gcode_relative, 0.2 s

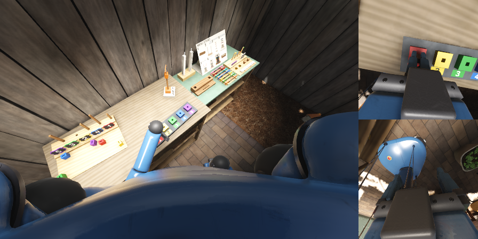R 149 -204 856, 1 0 -100, 0 -100 0, 94. L 429 119 878, 28 21 -94, 60 -80 0, 11. Base. Camera 94 -9 1649, 47 -7 -88, -14 -99 0

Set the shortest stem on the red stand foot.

T2 G91 G1 X0.0 Y0.0 Z0.0 A0.0 B0.0 C0.0 S22.1
